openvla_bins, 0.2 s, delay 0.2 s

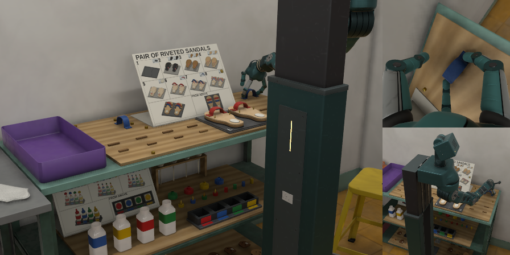R 267 -175 2350, -26 69 68, 48 70 -53, 77, tips 0 -48 153, 41 24 153, -40 23 152. Base. Camera 636, -1 -95 -32

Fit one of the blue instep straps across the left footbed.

128 128 128 128 128 128 92 128 128 128 125 126 128 131 126 128 128 128 128
